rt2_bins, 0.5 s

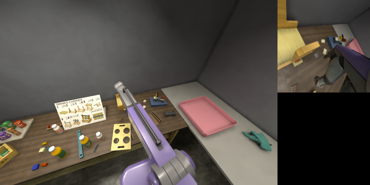R 677 44 189, -21 16 -96, 34 -91 -23, 42, tips 15 6 122, 16 89 122, 7 36 87, -9 31 78, -18 32 70. Base. Camera 36 145 897, 70 -23 -67, -31 -95 0

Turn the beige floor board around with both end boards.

0 142 145 108 111 80 77 140 128 128 128 128 128 128 128 128 128 128 128 128 128 128 128 128 128 128
